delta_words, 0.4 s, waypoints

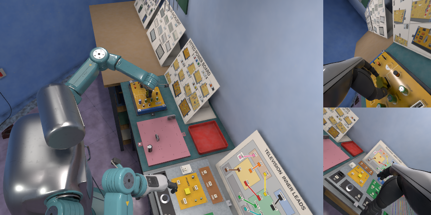R 5 796 296, 0 100 0, 96 0 28, 96, tips 15 -12 123, 21 106 124, 4 106 125. L -45 1005 962, -1 100 2, 31 3 -95, 24, tips 16 -20 124, 15 -73 125, 6 -45 62. Base. Camera 1916, 3 76 65, 100 -3 0

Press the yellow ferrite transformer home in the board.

R right 0 L up 17 away 1 tipaway 1 cw 2 close 13t499490500i500509501m500502512 B500500500
